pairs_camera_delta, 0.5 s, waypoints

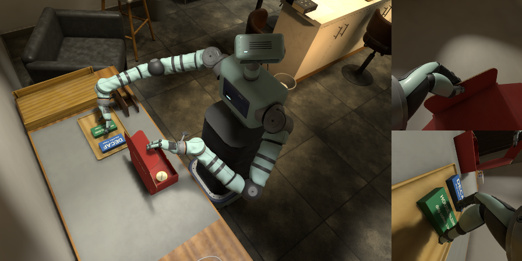R -487 -25 1406, -48 72 51, 56 70 -45, 78, tips 12 -6 105, 18 85 106, 3 84 106. L -194 70 1123, -93 19 32, 36 28 89, 0, tips 13 -33 104, 18 -44 106, 3 -44 106. Base. Camera 1210, 9 -58 -81

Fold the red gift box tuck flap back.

R: position x=-1 y=+14 z=+19 rotation rx=-0.1 ry=+0.4 rz=+0.5 grip=+1 thumb thumb_x=+0 thumb_y=+0 thumb_z=+0 index index_x=+0 index_y=-1 index_z=+0 middle middle_x=+0 middle_y=+0 middle_z=+0 | L: position x=+0 y=+0 z=+0 grip=+8 thumb thumb_x=+0 thumb_y=+8 thumb_z=+0 index index_x=+0 index_y=-8 index_z=+0 middle middle_x=-1 middle_y=-7 middle_z=+0 | base forward=+0 left=+0 turn_left=+0.0
